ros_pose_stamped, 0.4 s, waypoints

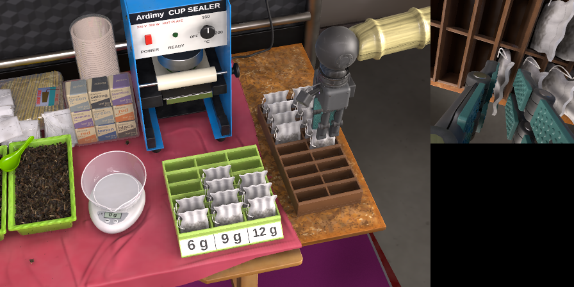R 575 -433 95, 1 0 -100, 68 -73 1, 20. Base. Camera 235 640 1274, 34 -58 -74, -87 -48 -2
pose: {position: {x: 0.5746, y: -0.4333, z: 0.0947}, orientation: {x: 0.931, y: 0.365, z: 0.004, w: 0.003}}
gripper: {position: 0.0202}
base: {forward: 0.0000, left: 0.0000, turn_left: 0.000}

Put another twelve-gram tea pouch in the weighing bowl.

pose: {position: {x: 0.5757, y: -0.4328, z: 0.0761}, orientation: {x: 0.931, y: 0.366, z: 0.005, w: 0.003}}
